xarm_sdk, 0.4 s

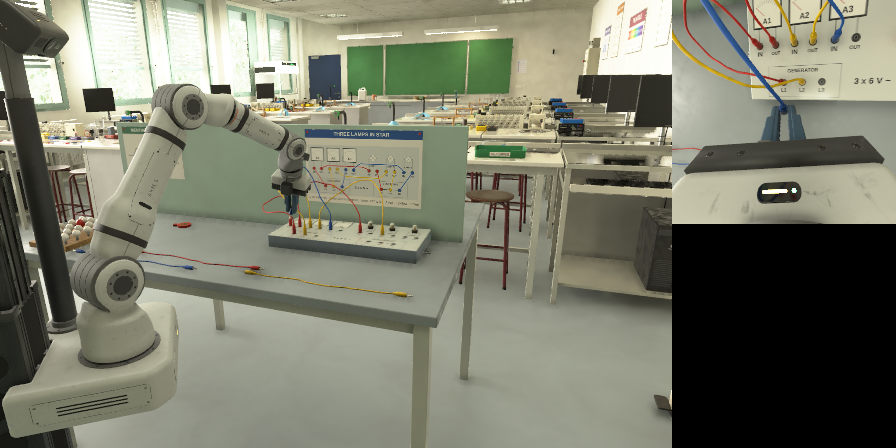R 534 412 144, 4 37 -93, 81 -55 -19, 10. Base. Camera 260 -1012 525, 27 92 -29, 96 -29 -3
arm.set_servo_cartesian([533.7, 411.5, 144.0, -168.6, -18.5, 52.1])
arm.set_gripper_position(81)
base.move(0.0, 0.0, 0.0)

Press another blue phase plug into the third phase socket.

arm.set_servo_cartesian([596.9, 406.7, 123.5, -176.7, -36.3, 66.2])
arm.set_gripper_position(0)
